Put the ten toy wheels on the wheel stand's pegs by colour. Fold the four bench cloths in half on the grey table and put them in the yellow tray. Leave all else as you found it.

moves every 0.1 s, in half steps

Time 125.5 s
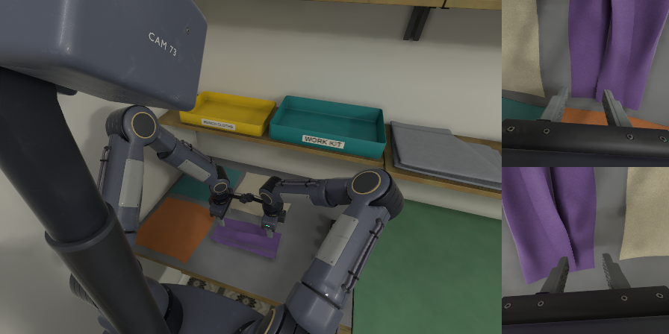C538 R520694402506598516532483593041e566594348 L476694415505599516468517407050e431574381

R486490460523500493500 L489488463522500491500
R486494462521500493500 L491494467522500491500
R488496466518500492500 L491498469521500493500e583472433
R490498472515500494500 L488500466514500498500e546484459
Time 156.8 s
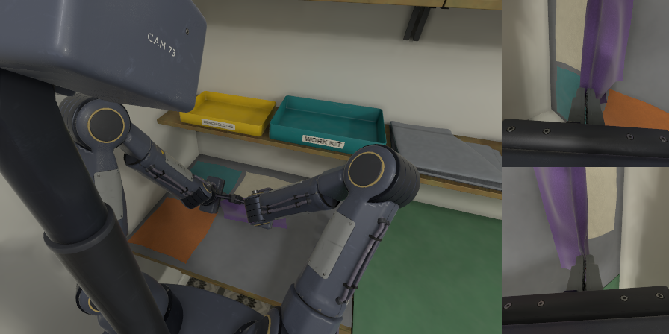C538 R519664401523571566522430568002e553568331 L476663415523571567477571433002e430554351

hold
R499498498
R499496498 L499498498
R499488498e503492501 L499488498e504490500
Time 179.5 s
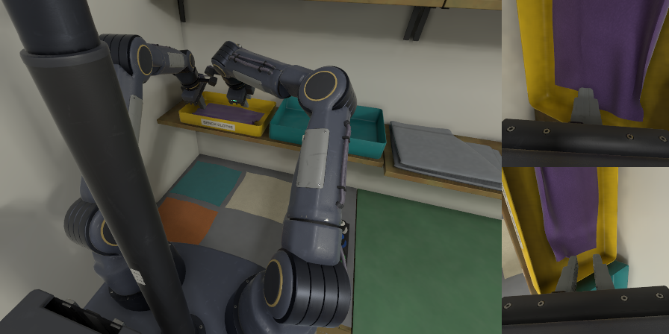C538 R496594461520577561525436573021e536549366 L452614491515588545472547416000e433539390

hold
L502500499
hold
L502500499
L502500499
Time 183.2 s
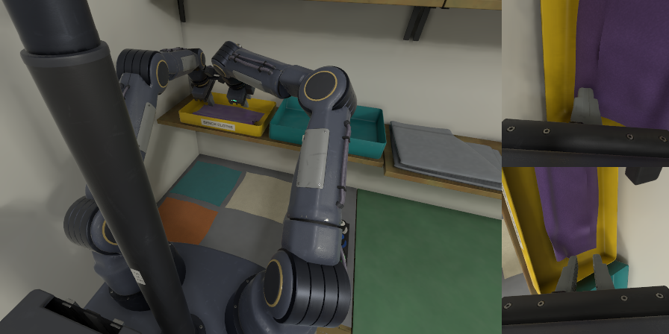C538 R496594461520577561525436573021e536549366 L459615501515588545472547416000e439548398

L507500506
L507502506
L505500507
L505500507
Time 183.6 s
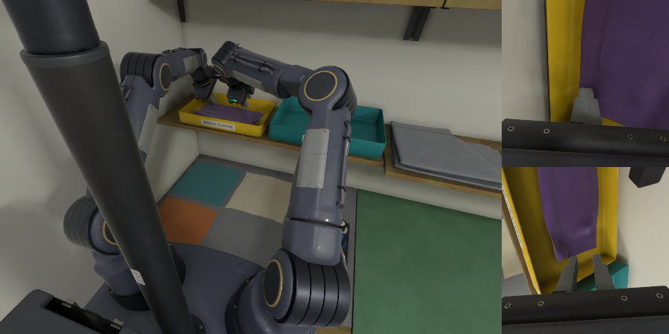C538 R496594461520577561525436573021e536549366 L461615502515588545472547416000e439551399

L504500505
L504500500
L504498498
hold
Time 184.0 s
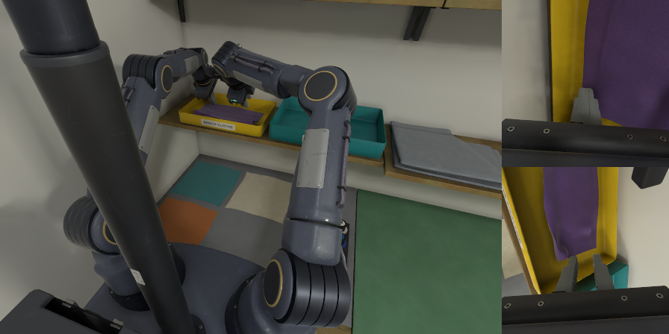C538 R496594461520577561525436573021e536549366 L461615503515588545472547416000e440552400

hold
hold
R504498490 L500488496
R507498480 L500474494502500499500
R511498465496502502500 L502452488504500498500
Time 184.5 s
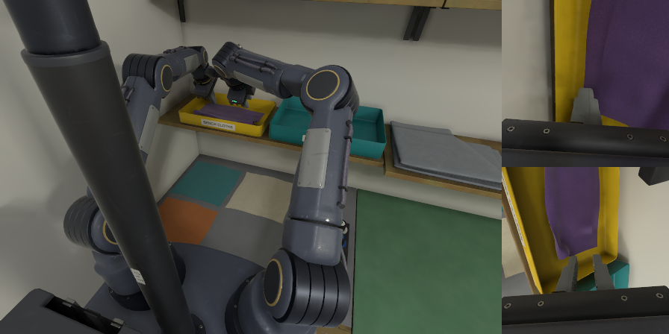C538 R497594460520577561525436573021e537548365 L461613503515588545472547417000e440551399

R516498454494500502500 L502438480506502500500
R521498446493500503500 L502436458505500502500
R522498439493500503500 L503442436503498503500
R524498433490500502500e536484467 L506448422502496506500
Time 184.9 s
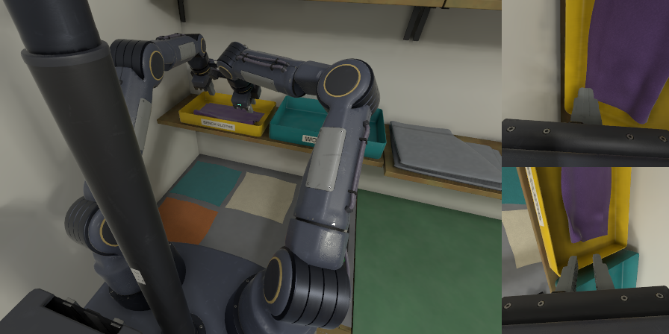C538 R501594449519580557526440576021e544543358 L462601495514587548472550418000e438540390

R522500434490500502536e536486467 L506456417500496506540
R523500436491500504500e533484465 L508466414500496506540
R523500436491500504500e531482461 L509472412500498506540
R523502436491500504500e529484462 L512486408496498506540
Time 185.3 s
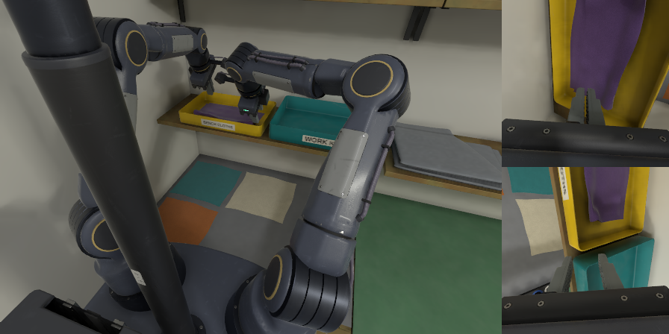C538 R506594435517584551527446580044e551539350 L463593477509586549472550418011e437528374

R525508440490502502500e528486464 L512496408494498507540
R526520443490502502500 L512504408494498507533
R526530448488500503500 L513506406494498507500
R525540457487500505500 L513506406494498507500
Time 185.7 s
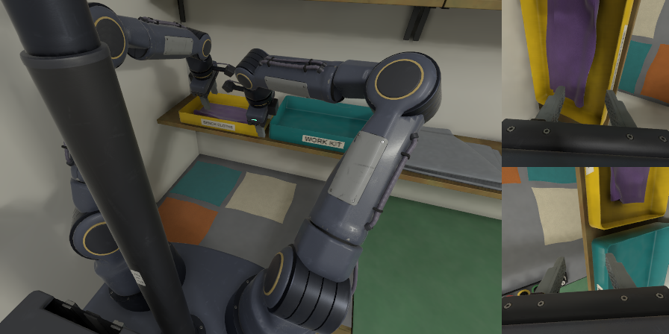C538 R511598424516588545529452583057e557537342 L466594458505588546471546416058e434522361

R525550466487500505500 L514510405493498505500
R523556477486500504500 L515522411493498505500e493488457
R522558484488500503500 L517538421492498506500
R522562491489500505500 L522560439488500503500
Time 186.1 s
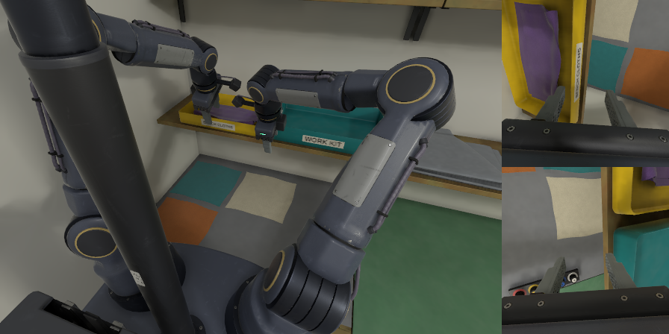C538 R516610419513592537530461587057e561539342 L469598440501591542470541414058e431519351

R520562492489500505500 L523578458484502498500
R518560492489500505500 L520586476483502496500
R518560492488500503500e520528518 L520588485483502496500
R520558490490500502500e521530519 L521588487485502495500
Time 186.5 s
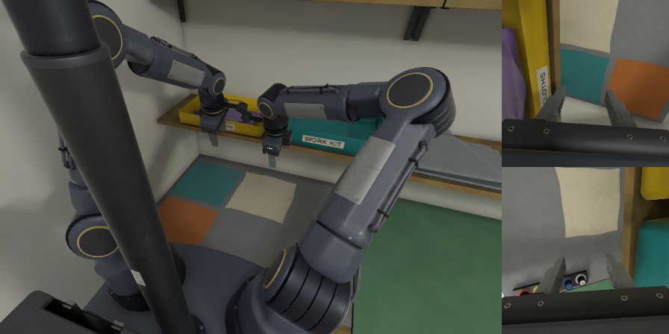C538 R521623417510595529531470590057e565543345 L474616434503595532470531410058e438521357

R520560490491500504500 L521588487485504495500
R516552491491500504500 L519576488488504496500
R515544494493500503500 L515564489490502496500
R510532494494500502500 L510546492492502497500
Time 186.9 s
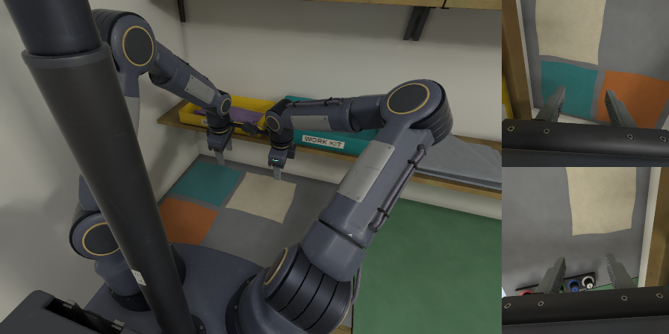C538 R525635416507597522532477592057e568549348 L479634432506597522469523408058e445526366

R507520495496500502500 L506530493495500498500
R501510497 L503514497497500499500
R499502498 L501504497
hold
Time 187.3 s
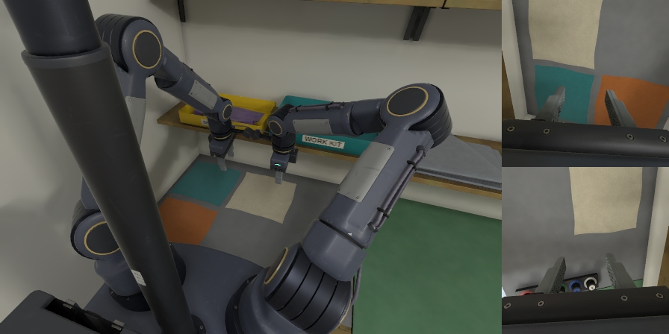C538 R526638415507598520532479592057e569550349 L480638431507598519469521407058e446528369

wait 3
R497498499 L497498499
L496498500
hold
hold
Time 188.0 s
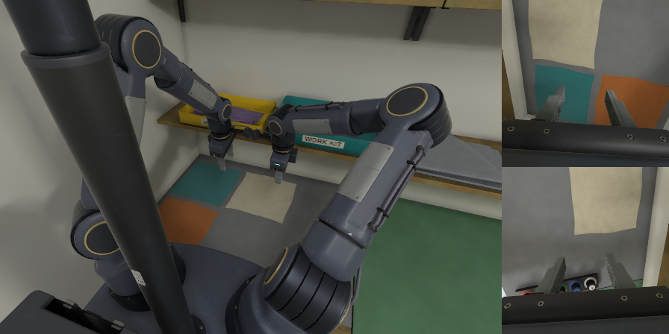C538 R525638416507598520532479592057e569550349 L479638431507598519469521407058e446528369

hold
R499502498 L499502498
R499510498e500516504 L499510498e506512500
R499520498e501528502 L499522498e506526498
R499532498e498538501 L499532498e502538499
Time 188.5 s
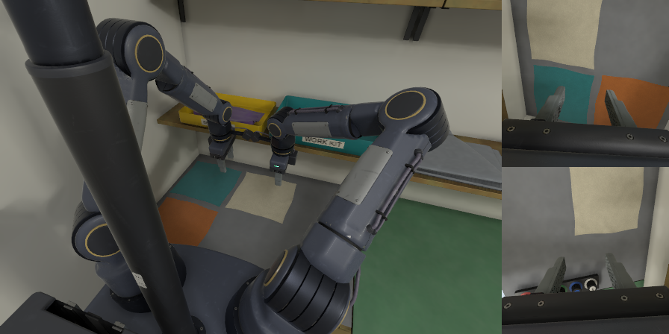C538 R525641416507598520532479592057e569553349 L479641431507598519469520407058e447530369

R499540498e499542503 L499540498e501542502
R497552499e499548507 L499550498e505546507
R499552498e499548507 L499552498e505548507
R499544498e499546503 L499544498e502544504
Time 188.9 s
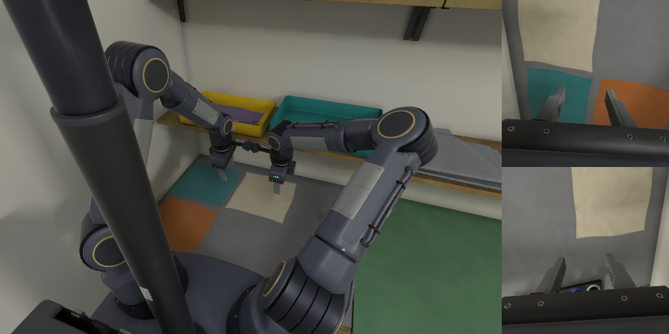C538 R525651416507598520532479592057e569562350 L479651431507598519469520407058e447540370

R498540496e501544502 L497540499e501544502
R499538498e499542503 L499538498e501542502
R499538498e499542503 L499538498e501542502
R499540498e499544503 L499540498e501542502
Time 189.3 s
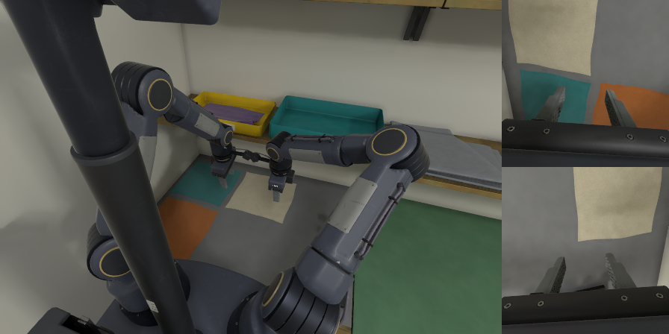C538 R525660416507598520532479592057e569571350 L479660431507598519469520407058e447549370

R499536498e501542502 L499536498e500540500
R499538498e499542503 L499538498e501542502
R499540498e499542503 L499540498e501542502
R499540498e499542503 L497540499e501542502
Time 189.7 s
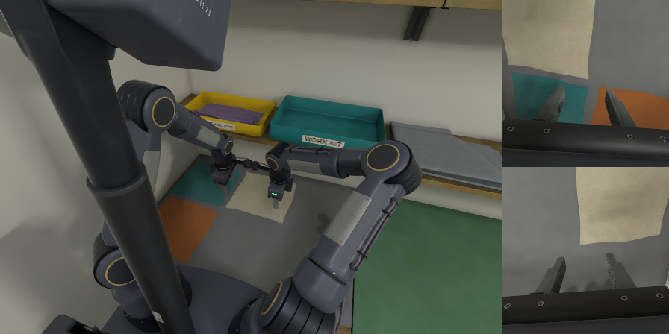C538 R525669416507598520532479592057e569580350 L479669431507598519469521407058e447557370

R499536498e501542502 L497536499e500540500
R499538498e499542503 L499538498e501542502
R499540498e499544503 L499540498e501544502
R499538498e499544503 L500540500e501544502
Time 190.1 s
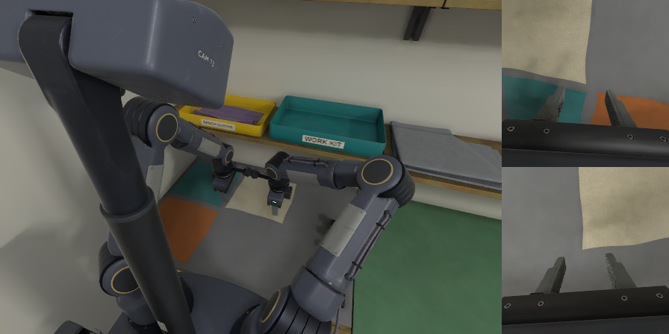C538 R525678416507598520532479592057e569589350 L479677431507598519469520407058e447566370

R499534498e500542500 L500534500e499540498
R499524498e499536498 L499524498e496534495
R499510498e499520498 L499510498e497520497
hold
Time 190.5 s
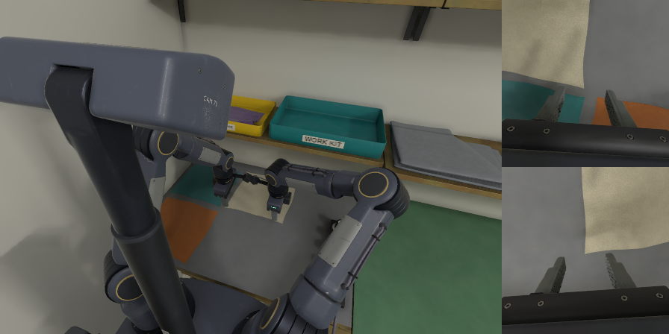C538 R525683415507598520532479592057e569596349 L479683431507598519469521407058e446573369

hold
hold
hold
R500502500
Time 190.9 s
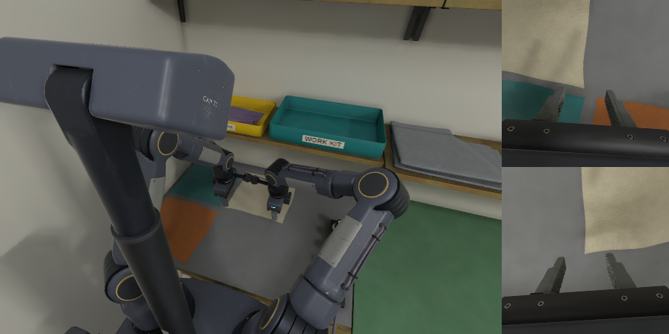C538 R525683416507598520532479592057e569595349 L479683431507598519469521407058e446573369

R499504503 L500504500
R500508506 L502510506
R503514512 L505516511
R504520516 L506520515502500499500
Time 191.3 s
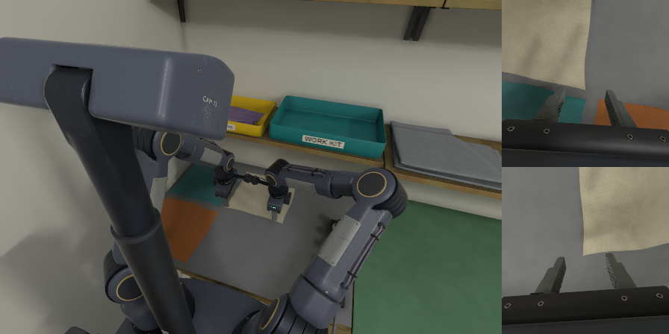C538 R526685417507598521532478592057e569597351 L480685433507598519469520407058e448574371

R504526520 L508526520
R506530526501500497500 L510530524
R506530526 L510532524502500499500
R506530526 L510530524
